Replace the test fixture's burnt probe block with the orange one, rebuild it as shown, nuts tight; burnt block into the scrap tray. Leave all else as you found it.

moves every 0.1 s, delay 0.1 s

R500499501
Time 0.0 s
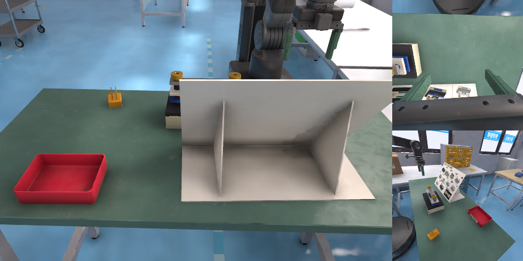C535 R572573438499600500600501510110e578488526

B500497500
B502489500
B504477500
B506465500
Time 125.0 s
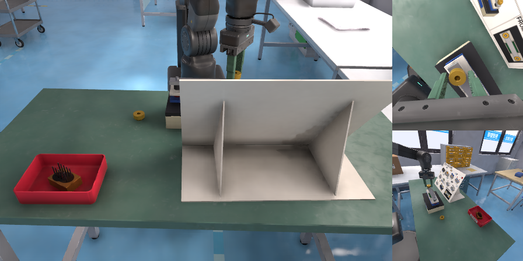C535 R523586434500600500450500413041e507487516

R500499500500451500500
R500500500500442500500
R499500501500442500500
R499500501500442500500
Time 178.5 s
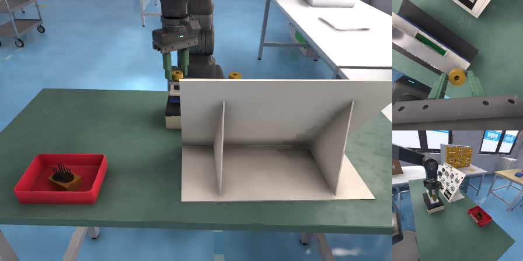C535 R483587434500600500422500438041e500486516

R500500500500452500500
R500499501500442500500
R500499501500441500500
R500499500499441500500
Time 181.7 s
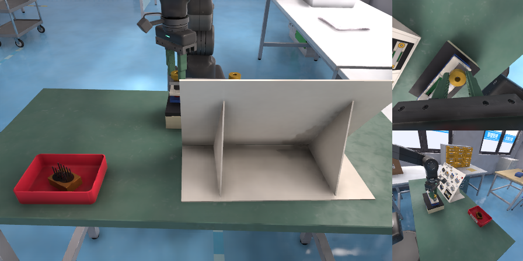C535 R484587434500600500446500584032e500486516

R500500501501554500500
R500500501501555500500
R500500501501555500500
R500500501501554499500
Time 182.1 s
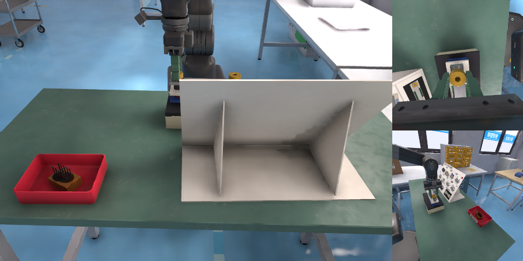C535 R484587434500600499525501597032e500486516

R500500501501554499500
R500500501501555499500
R500500500501555499500
R500500500501555499500
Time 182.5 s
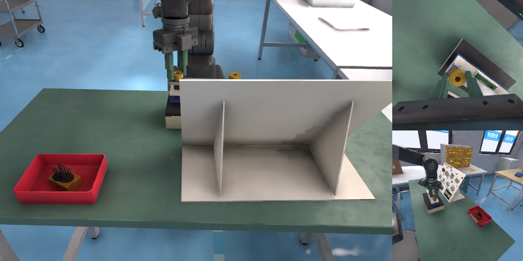C535 R484587434499600499587501549032e500486516

R500500500500555499500
R499500500500554499500
R499500500500554499500
R499500500500555499500
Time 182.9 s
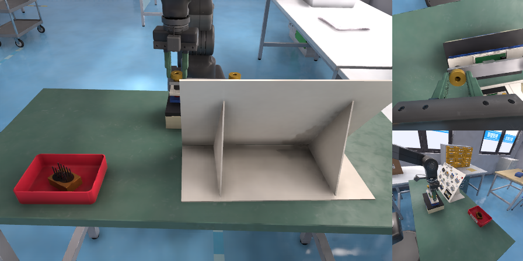C535 R484587434499600500596501471032e500486516

R499500500500555499500
R499500500500555499500
R499500500500555499500
R499500500500554500500
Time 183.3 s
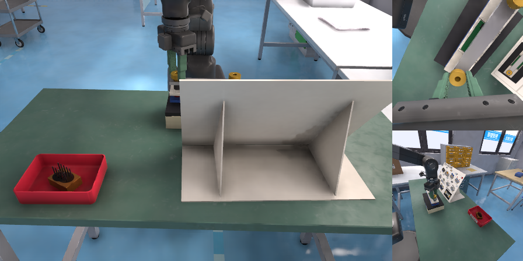C535 R484587434500600500544500410032e500486515

R499500501500554500500
R499500501500555500500
R499500501500551500500
R499500501500533500500
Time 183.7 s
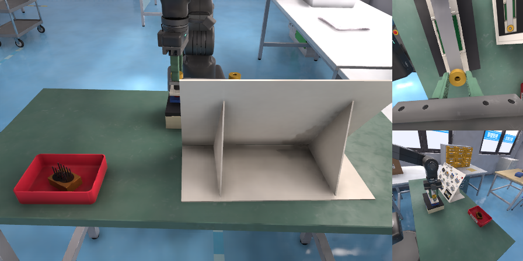C535 R484587434500600500459500409032e500486516

hold
hold
R499499501500502500500
R499499501500502500516
hold
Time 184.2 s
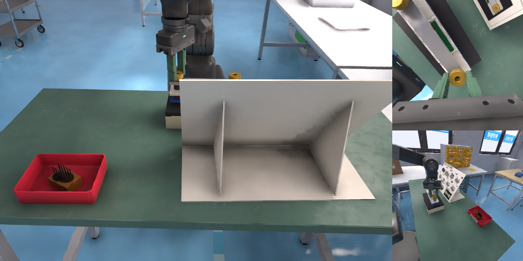C535 R484587434500600500450500413032e500486516

hold
hold
hold
hold
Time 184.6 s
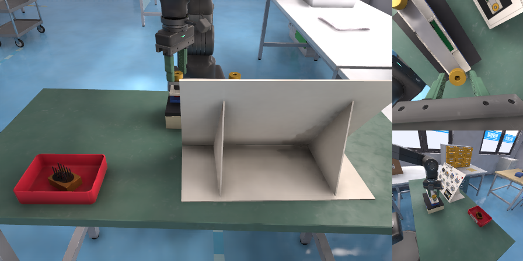C535 R484587434500600500449500414048e500486516

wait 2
R500495501500500500540
R500488501500500500540
R500476502500498500540
R500468505500496500531
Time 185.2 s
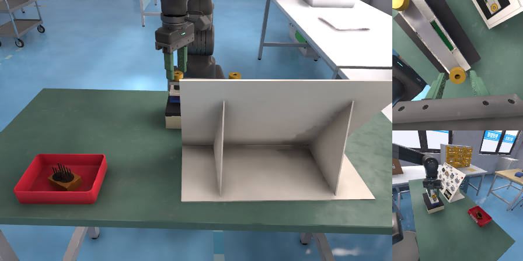C535 R483583435500600500449500414070e500486518

R500466515500488500500
R500469526500479500500
R501476533500472500500
R501484534500471500500
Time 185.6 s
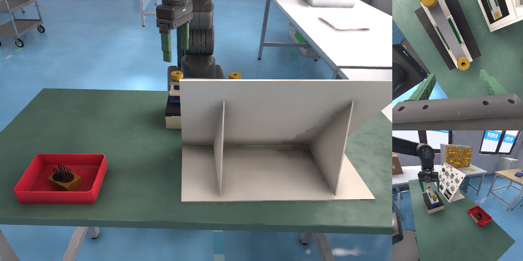C535 R484570442500600500470500405090e500485532

R500490526500478500500
R500494516500486500500
R500498507
hold
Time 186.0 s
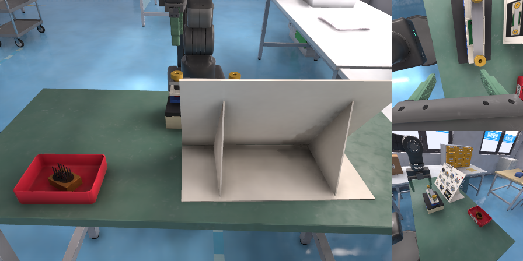C535 R484566452500600499499499400090e500485541

hold
hold
hold
hold
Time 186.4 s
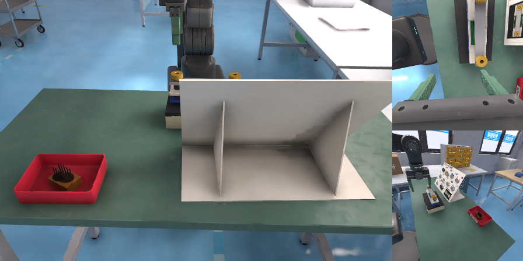C535 R484566452500600500498500400090e500485541

hold
hold
hold
hold
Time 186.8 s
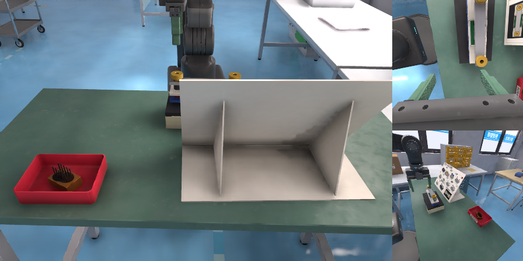C535 R484566452500600500498500400090e500485541

hold
hold
hold
hold
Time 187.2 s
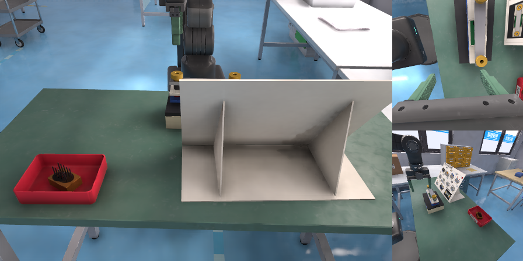C535 R484566452500600500498500400090e500485541

done
